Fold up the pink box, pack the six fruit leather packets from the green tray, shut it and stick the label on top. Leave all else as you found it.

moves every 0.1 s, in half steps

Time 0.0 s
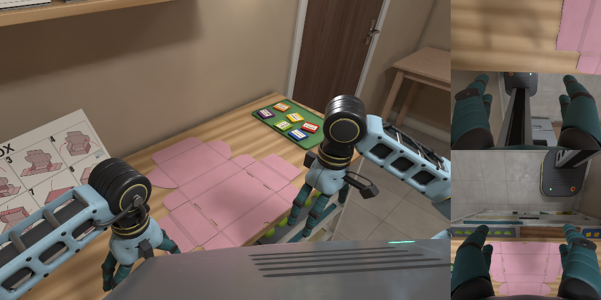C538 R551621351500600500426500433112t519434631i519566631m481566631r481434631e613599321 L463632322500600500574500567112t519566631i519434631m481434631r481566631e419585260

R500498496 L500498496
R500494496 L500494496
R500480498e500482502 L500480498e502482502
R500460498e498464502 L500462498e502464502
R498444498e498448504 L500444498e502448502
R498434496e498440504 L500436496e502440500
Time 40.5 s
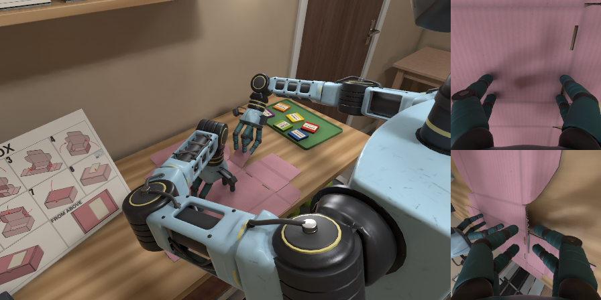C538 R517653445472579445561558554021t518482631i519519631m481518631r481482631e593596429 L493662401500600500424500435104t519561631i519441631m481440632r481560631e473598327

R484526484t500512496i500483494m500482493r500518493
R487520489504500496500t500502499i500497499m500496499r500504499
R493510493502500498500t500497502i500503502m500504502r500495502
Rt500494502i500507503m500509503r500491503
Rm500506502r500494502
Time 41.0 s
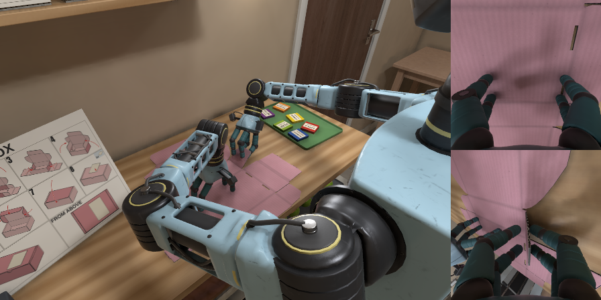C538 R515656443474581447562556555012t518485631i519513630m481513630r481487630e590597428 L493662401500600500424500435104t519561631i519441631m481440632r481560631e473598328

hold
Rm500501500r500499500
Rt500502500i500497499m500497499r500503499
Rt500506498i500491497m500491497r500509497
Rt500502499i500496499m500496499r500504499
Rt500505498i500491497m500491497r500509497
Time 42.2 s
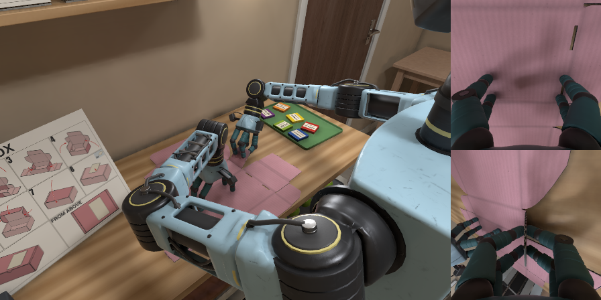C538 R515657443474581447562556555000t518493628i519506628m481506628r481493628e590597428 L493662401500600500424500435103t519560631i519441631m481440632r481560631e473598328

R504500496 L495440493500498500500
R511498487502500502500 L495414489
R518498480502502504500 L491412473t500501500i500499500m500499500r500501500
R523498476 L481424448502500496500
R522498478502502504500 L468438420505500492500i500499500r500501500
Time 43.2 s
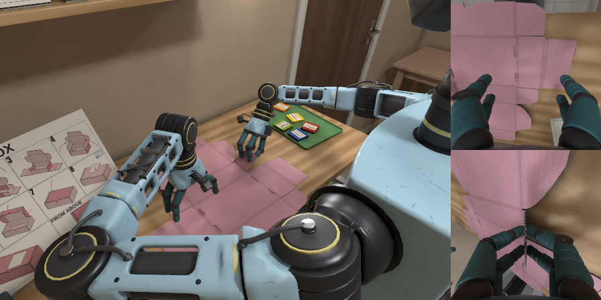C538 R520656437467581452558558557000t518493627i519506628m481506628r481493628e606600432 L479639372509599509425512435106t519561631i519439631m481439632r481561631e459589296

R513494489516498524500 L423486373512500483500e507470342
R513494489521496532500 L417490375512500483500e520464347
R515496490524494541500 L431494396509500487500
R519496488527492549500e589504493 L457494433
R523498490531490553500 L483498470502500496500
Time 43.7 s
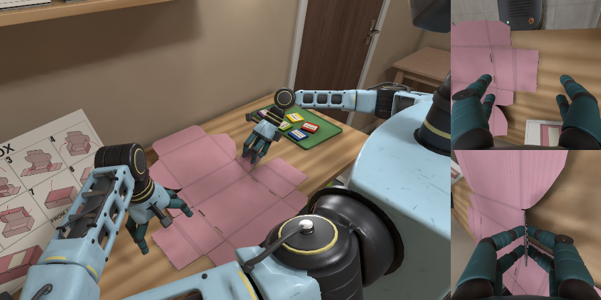C538 R523655436448577463541561568000t518493627i519506628m481505628r481493628e621601432 L466637352518597516426524437106t519561631i519439631m481439632r481561631e462583267

R523500490534486560500
R523502492535482564500
R523506490537476568500t500514492i500472479
R521508492541472571500
R521510492541470573500
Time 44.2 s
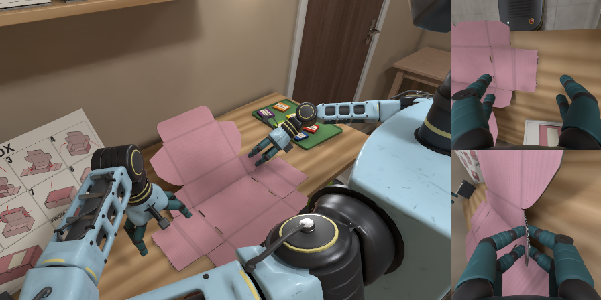C538 R526655434423555469503552585000t518494627i519506628m481505628r481493628e637604426 L466637351518597516427524437106t519561631i519439631m481439632r481561631e462583266

R519510496543466571500
R516510500547462567500m500474481r500529479
R514510501550456564500
R512510501552452562500
R508510503554450558500
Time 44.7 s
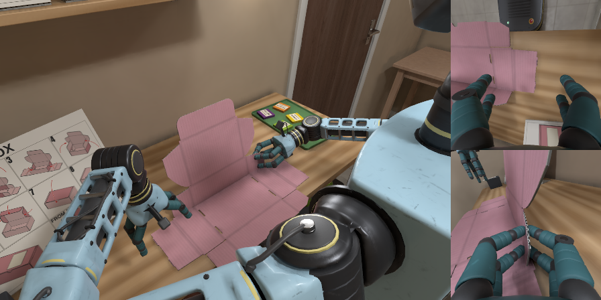C538 R529656434414530458460514591000t518494627i519507628m481505628r481493628e639616418 L466637351518597516427524436106t519561631i519439631m481439632r481561631e462583266

R506508503556450556500
R504506500559450552500e438522501
R504502498563450547500
R502502496570452542500
R502502496572458540500
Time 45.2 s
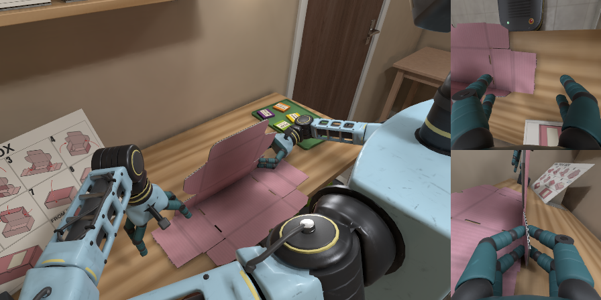C538 R530657433422523441437465569000t518494627i519507628m481506628r481493628e628621418 L466637351518597516427524437106t519561631i519439631m481439632r481561631e462582266

R505502494572466538500
R507504493572474538500t500513494i500471479
R509508491567480535500r500528481
R509512491557486532500
R509514493549490529500e529502491
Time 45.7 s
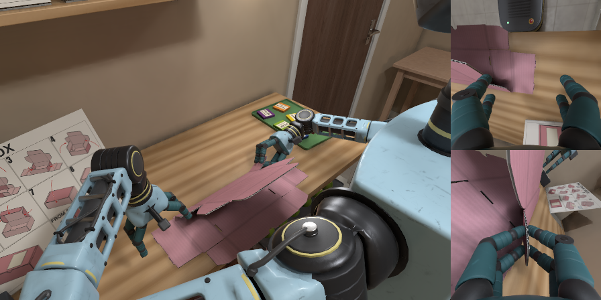C538 R531656431426535442442424528000t518494627i519507628m481506628r481493628e630620418 L466637351518597516427524437106t519561631i519439631m481439632r481561631e462583266

R509516493545490529500t500515491i500472480
R509516495538490524500
hold
Rt500511493m500475482r500529479
hold
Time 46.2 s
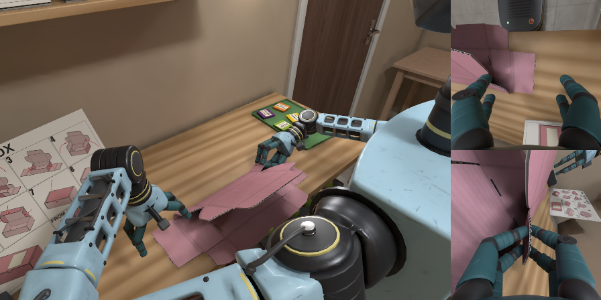C538 R532656431425539447448415511000t518498625i519511629m481505628r481492630e634619417 L466637351518597516427524437106t519561631i519439631m481439632r481561631e462583266

hold
hold
L502498502
R504514498
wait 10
L506498505
L505500507
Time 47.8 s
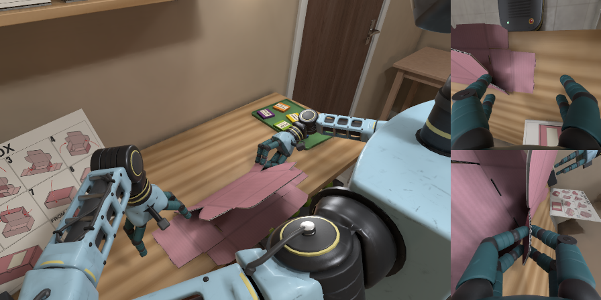C538 R532656431425539447448415511000t518498625i519511629m481504628r481491630e634619417 L466637351518597516427524437106t519561631i519439631m481439632r481561631e462583266

hold
hold
hold
R500512502480500496500
R497510508458504481500
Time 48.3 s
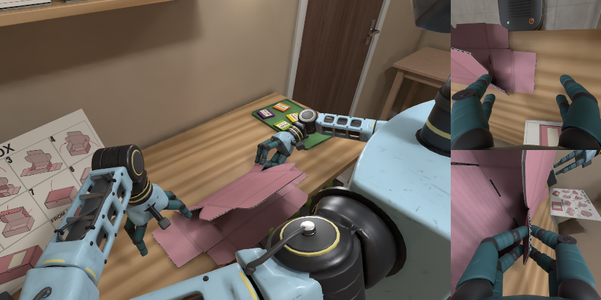C538 R531656431426539445446417515000t518497626i519510629m481505628r481492629e634619417 L466637351518597516427524437106t519561631i519439631m481439632r481561631e462583267

R495508510437508469500
R493508511428514462500m500474481
R493508509422518458500
R493506509420520455500 L508498505
R493506509422520454500e455498507 L533500532498500504500
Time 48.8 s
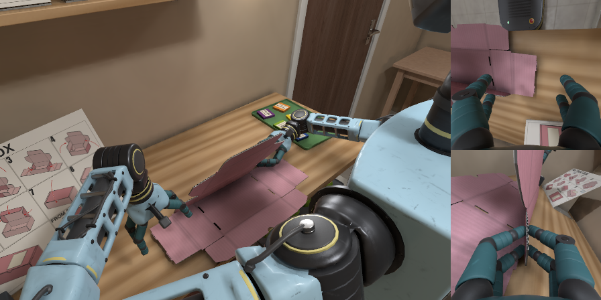C538 R530657434430529435430454555000t518495626i519508628m481506628r481493629e624620420 L466637352518597516427524436106t519561631i519439631m481439632r481561631e462583267

R491504509427520452500e459494510 L560502563493500505500
R489502511433516451500t500514492i500472481r500528480 L580504585491500509500
R491502511439514451500 L588504596491500509500
R491502509447510454500 L590506600493500511500
R493502507454508461500 L588512600493500511500
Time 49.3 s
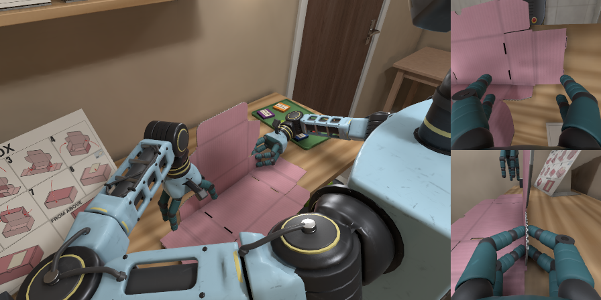C538 R528657436431523431430502571000t518495626i519507628m481506628r481493629e616618422 L480638368513599510426516435106t519561631i519439631m481439632r481561631e458588287

R496502504469504473500 L582522601491500513500
L576532602488500515500e530514650
L571542604488500517500
L564542599490500517500
L547530571493500511500
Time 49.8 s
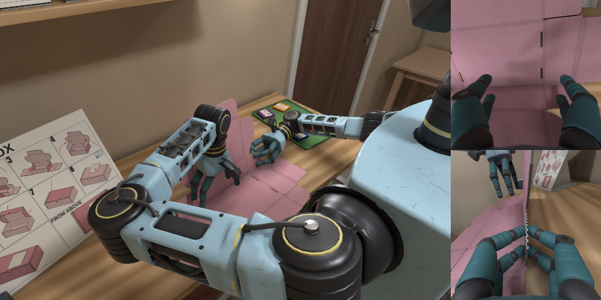C538 R527657437433522429433521571000t518495626i519507628m481506628r481493629e613618422 L497646391502600500425502434106t519561631i519439631m481439632r481561631e465591318

Rm500474482r500527481
L509506511
hold
hold
hold
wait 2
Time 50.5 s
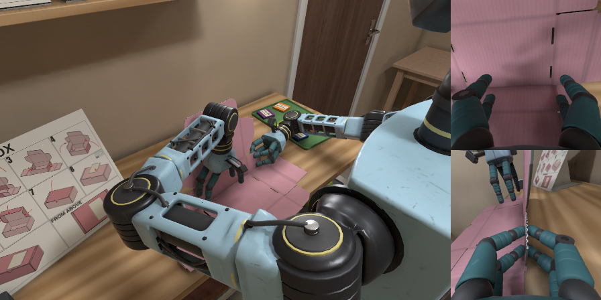C538 R527657437433522430433521571000t518495626i519507628m481506628r481493629e613618422 L499647394500600500425500434106t519561631i519439631m481439632r481561631e468592324

L498500496
hold
L498500496
hold
hold
Rt500515491r500527482 L502526496500494500500
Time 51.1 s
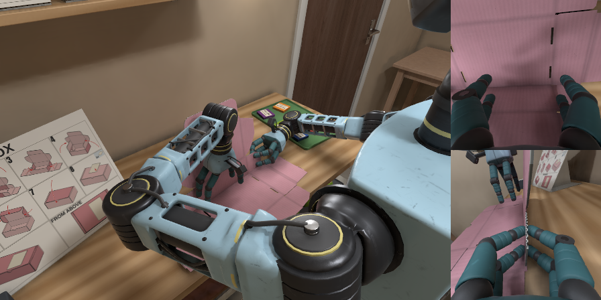C538 R527657437433522429433521571000t518495626i519507628m481506628r481493629e613618422 L498647394500600500425500434106t519561631i519439631m481439632r481561631e468592323

L505550494500490500500
L507566493500486500500
L507566495502488502500
L505556494502490500500
L502544496
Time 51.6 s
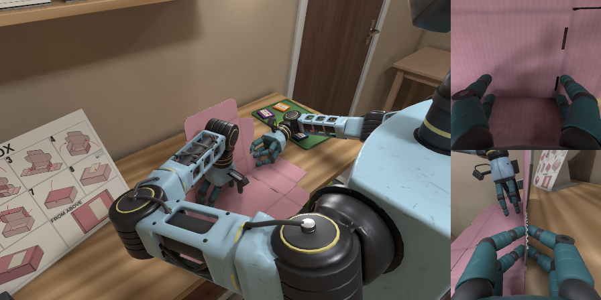C538 R527657437433522429433521571000t518495626i519507628m481506628r481493629e613618422 L499659393500600500430500429106t519561631i519439631m481439632r481561631e470597323

L500534496500498500500
R502502496502500500500t500512493i500478487m500480488r500521487 L500526498
R508502499513498491500t500504498i500492497m500493497r500507497 L502520498
R512502499528496483500t500499500i500501500m500501500r500499500
R516502502539494476500t500497500i500503499m500503500r500497500
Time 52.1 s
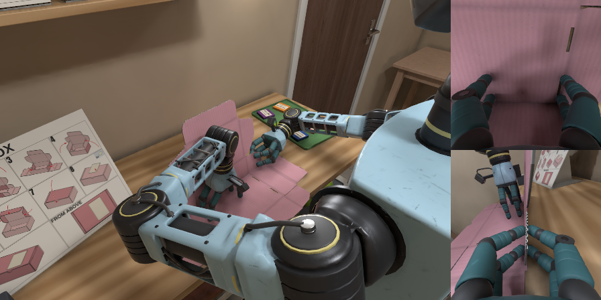C538 R527657436434526430433519571000t519494627i519508629m481507628r481492629e615616423 L499662393500600500431500428106t518562631i519439631m481439631r481561631e470599323

R516504504545492473500t500495501i500504500m500504500r500496500 Lm500500499
R514498503547492473500t500484503i500514501m500516502r500485501 Lt500499500
R514498503547492471500i500516501r500485501e530458523
R514498501547492471500t500489502i500511501m500512502r500489501e526456523 Lr500499500
R514498501547492471500t500495502m500506501 Lt500498500i500499500
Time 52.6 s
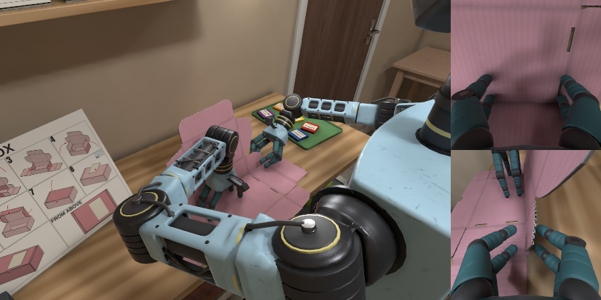C538 R531658437447563442432509572031t519478630i519524630m481522630r481477630e623609427 L499662393500600500430500428106t518562631i519439631m481439631r481562631e470599323

R514498499547492471500i500501501
R514498497545492473500 Lt500498501r500498501
R517498492537494478500t500499500m500501500
R520498484526496483500 Lm500499501
R523498472515498490500 Lt500498501
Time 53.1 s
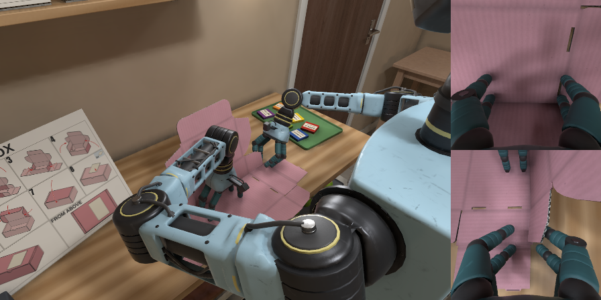C538 R535659437463585462429501571035t519475631i519526631m481525631r481475631e626603430 L499662393500600500430500428106t518562631i519439631m481439631r481562631e470599323

R524498464
R523500456 Lr500498501
R517502454 Lt500498501i500499500
R509500453
R503500452
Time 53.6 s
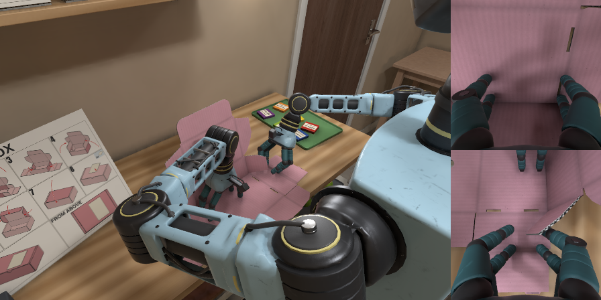C538 R539659429465587465429499570036t519474631i519526631m481525631r481475631e632602429 L499662393500600500431500428106t518562631i519439631m481439631r481562631e470599323

R493500453 Lt501497501r500498501
R485500452
R479500456
R472500459 Lm500500499r500497500
R463498466i500498499
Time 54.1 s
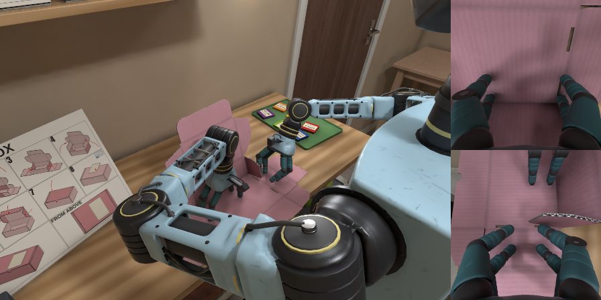C538 R537659420465587465429500570036t519474631i519526631m481525631r481475631e631603429 L499662393500600500430500428106t519561631i519439631m481439631r481561631e470599323

R457498473 Lt500497500
R452498477
R454500481
R467500486 Lr500498501
R486500499i500501500 Lm500500501
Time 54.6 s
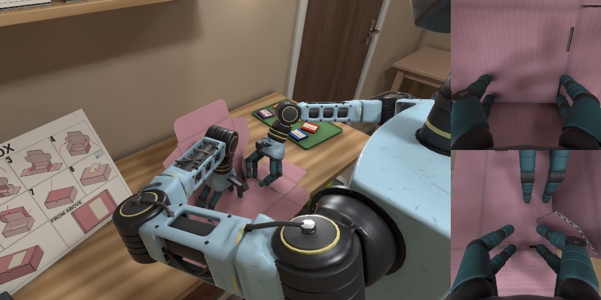C538 R527659415465587464429500570033t519474631i519524630m481525631r481475631e623606429 L499662393500600500430500428106t519561631i519438631m481439630r481561631e470599323

R520496524i500502501
R549492551e542476504 Lt500498501
R570484564504500496500
R575470556511500491500t500497500i500505501m500504500r500496500
R567452515524500478500 Lt500498501m500501500
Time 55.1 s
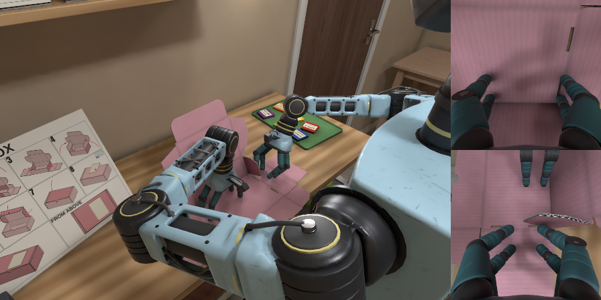C538 R536656423466588466429499570036t519474631i519526631m481526631r481475631e630602430 L499662393500600500430500428106t519561631i519439631m481439631r481561631e470599323

R558442468537500470500t500497500i500503500 Lr500498501
R547458416546502469500
R539484381549504475500
R533504361548504481500
R529512354546504487500 Lt499497501
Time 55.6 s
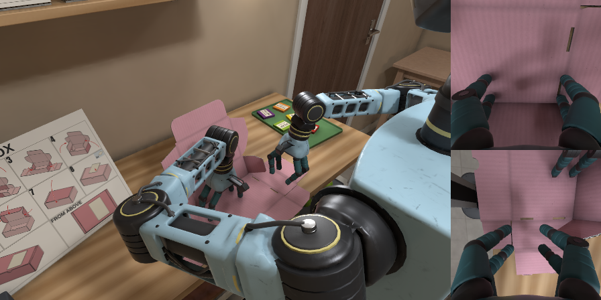C538 R547651409483598495429492570042t519471631i519529631m481529631r481472631e630599431 L499662393500600500430500428106t519561631i519439631m481439631r481561631e470599323

R517516361543504492500
R503520372540504498500e380560479
R490524384543504509500e373562466 Lt500497502m500501501
R482526400542504519500e378558455 Lr500498502
R485518430530504519500
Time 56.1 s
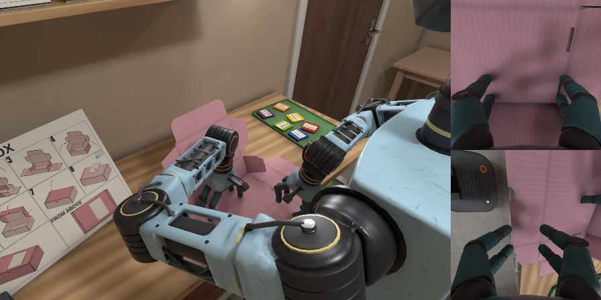C538 R547655384483595526432470566042t519471631i519529631m481529631r481471631e607611426 L499662393500600500431500428106t518561632i519439631m481439631r481561631e470599323

R492508461517502512500 Lt500497501r500498501
hold
Lt500498500
hold
hold
Li500501500r500498500
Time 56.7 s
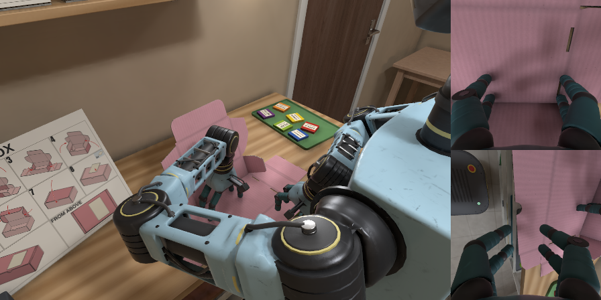C538 R546656379479592534434461565042t519471631i519529631m481529631r481471631e601614423 L499662393500600500430500428106t518561631i519439631m481439631r481561631e470599323

hold
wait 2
R498518504503498512500 Lm500502500
R493538505504496521500
R493548505502494522500
R495546506500494516500
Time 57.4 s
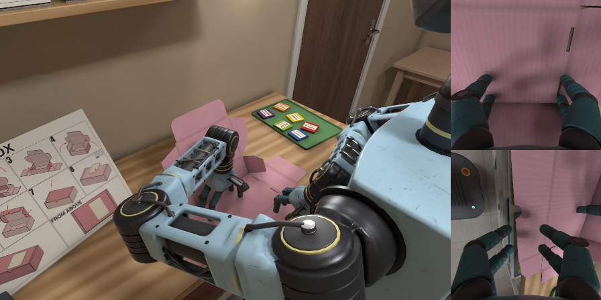C538 R545661380471589535437455563042t519471631i519529631m481529631r481471631e604614424 L499662393500600500430500428106t518561631i519439631m481439631r481561631e470599323

R493532507499496510500 Li500500501
R491518511
R487506513
R487502513 Lt501498501
R491500509 Lt501498500
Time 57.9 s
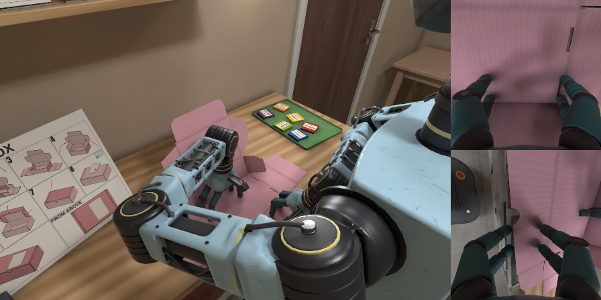C538 R543665382467588534438453562042t519471631i519529631m481529631r481471631e607614424 L499662393500600500430500428106t518561631i519439631m481439631r481561631e470599323

hold
R498492502 Lm500502501
R500484500
R500476502
R498472504t500501500i500499500m500499500 Lt500498501
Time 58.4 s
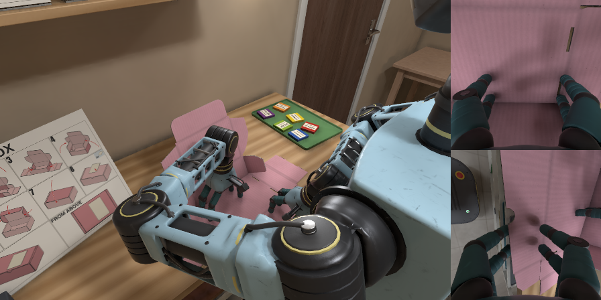C538 R542663383467588533437453562042t519471631i519529631m481529631r481471631e607613425 L499662393500600500430500428106t519561631i519439631m481439631r481561631e470599323

R498472504t500506499i500490498m500491499r500509499e493486507
Rt500512497i500482495m500483496r500518496
R498490502t500515496i500479493m500480494r500523493
Rt500508498i500490497m500490497r500514496 Li500501500
R500500500t500506500i500495500m500495500r500510498 L500500500500500500500
